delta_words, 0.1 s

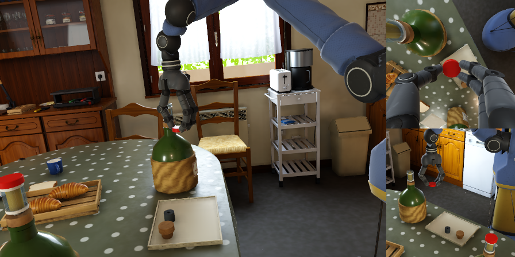R -75 248 1028, 0 100 0, 79 0 -62, 35, tips 0 -29 176, 15 28 178, -15 28 178. Camera 518, -3 25 97, 100 10 0

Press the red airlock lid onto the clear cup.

R left 9 up 44 away 24 tipaway 0 close 15t500509497i500493498m500494498
